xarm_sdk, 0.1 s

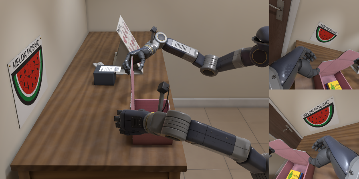R 656 -217 967, 4 91 -42, 100 -4 0, 33, tips 15 23 125, 21 71 125, 4 71 126, -12 72 122, -27 74 109. L 661 201 967, 3 -91 -42, -100 -3 0, 34, tips 15 -22 124, 21 -71 125, 4 -71 125, -12 -72 122, -28 -74 109. Base. Camera 643 1076 1464, 1 -91 -42, -100 -1 -1
right.set_servo_cartesian([656.2, -217.3, 966.8, -179.6, -65.0, 87.1])
right.set_gripper_position(294)
right.move_thumb(15.2, 22.6, 124.6)
right.move_index(21.1, 70.7, 125.4)
right.move_middle(4.1, 71.0, 125.7)
right.move_ring(-12.5, 71.8, 122.0)
right.move_little(-27.4, 73.6, 108.9)
left.set_servo_cartesian([660.8, 201.5, 967.0, -179.8, -65.0, -88.6])
left.set_gripper_position(299)
left.move_thumb(15.0, -22.3, 124.5)
left.move_index(21.2, -71.3, 125.3)
left.move_middle(4.4, -70.8, 124.9)
left.move_ring(-12.3, -71.7, 121.7)
left.move_little(-27.7, -74.0, 109.3)
base.move(0.0, 0.0, 0.0)

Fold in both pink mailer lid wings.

right.set_servo_cartesian([654.6, -207.4, 966.9, -179.5, -65.0, 86.5])
right.set_gripper_position(261)
right.move_thumb(15.2, 26.6, 123.6)
right.move_index(21.1, 68.7, 124.4)
right.move_middle(4.1, 69.0, 124.7)
right.move_ring(-12.5, 68.8, 122.0)
right.move_little(-27.4, 70.6, 108.9)
left.set_servo_cartesian([658.2, 191.5, 967.2, -180.0, -65.0, -88.0])
left.set_gripper_position(276)
left.move_thumb(15.0, -26.3, 123.5)
left.move_index(21.2, -70.3, 125.3)
left.move_middle(4.4, -70.0, 124.9)
left.move_ring(-12.4, -68.7, 121.7)
left.move_little(-27.7, -71.0, 109.3)
base.move(0.2, 0.0, 0.0)
